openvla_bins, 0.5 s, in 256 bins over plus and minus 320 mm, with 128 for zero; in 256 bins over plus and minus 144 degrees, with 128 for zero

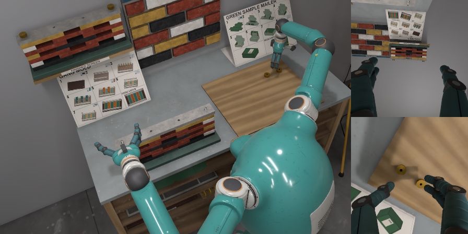R 551 -299 1932, 9 65 76, -44 71 -55, 62, tips 0 -41 145, 12 39 147, -12 39 147. L -199 70 1235, -37 -49 79, -91 37 -20, 126, tips 0 75 145, 12 -74 147, -12 -74 147. Base. Camera 1421, -10 -65 -76

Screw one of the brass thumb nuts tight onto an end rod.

135 126 133 128 126 126 127 128 128 128 128 128 128 128 128 128 128 128 128 128 128 128 255 128 128 128 128 128 128 128 128 128 128 128 128
